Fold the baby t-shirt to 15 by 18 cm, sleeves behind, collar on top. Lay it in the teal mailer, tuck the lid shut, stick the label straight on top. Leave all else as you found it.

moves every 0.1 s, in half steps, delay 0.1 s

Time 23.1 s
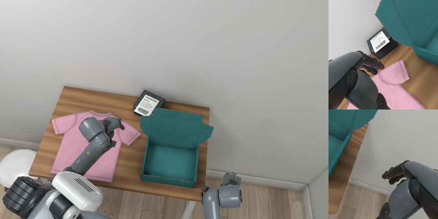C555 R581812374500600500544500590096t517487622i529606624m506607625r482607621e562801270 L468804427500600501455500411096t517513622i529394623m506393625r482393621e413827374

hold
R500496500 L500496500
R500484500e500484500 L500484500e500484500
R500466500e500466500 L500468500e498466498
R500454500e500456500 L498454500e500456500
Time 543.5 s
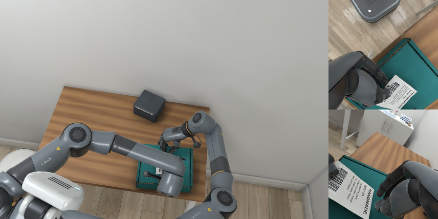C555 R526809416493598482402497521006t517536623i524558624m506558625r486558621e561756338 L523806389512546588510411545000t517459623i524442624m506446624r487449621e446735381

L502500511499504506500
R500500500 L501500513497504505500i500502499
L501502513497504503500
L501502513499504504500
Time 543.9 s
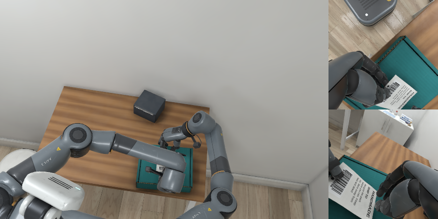C555 R526810416493598482402497521006t517536623i524558624m506558625r486558621e561756338 L523806392513548587516413546000t517459623i524443624m506447624r487449621e446735381

L502502511499504504500
L502502509499502504500
hold
hold
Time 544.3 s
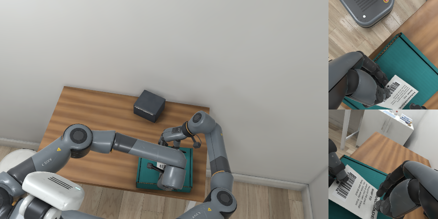C555 R526810416493598482402497521006t517536623i524558624m506558625r486558621e561756338 L524807393513549586519413546000t517459623i524443624m506447624r487449621e446736381

hold
R498502498502500498500 L498502500
R499504494504500499500 L498504502500502500500
R500504492504500499500 L500506502
R497504493504500499500 L500508500
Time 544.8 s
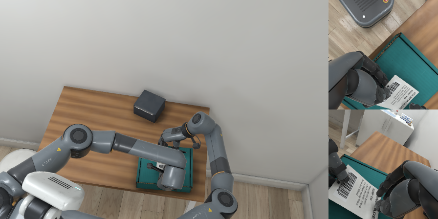C555 R526810415493598484402497521006t517536623i524558624m506558625r486558621e562756337 L523807394513549586519413546000t517459623i524443624m506447624r487449621e446736381

R499504496504500499500 L498508500
R499506494504500499500 L498506500
R499506494504500499500 L500504500
R499506496504500499500 L500504500500502500500
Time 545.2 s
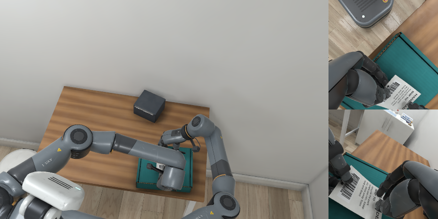C555 R526811414494599487402497520006t517536623i524558624m506558625r486558621e564756333 L523809394513549586519413546000t517459623i524443624m506447624r487449621e446737381

R498506498504500501500
R498508498504500501500
R500510498
R500510498
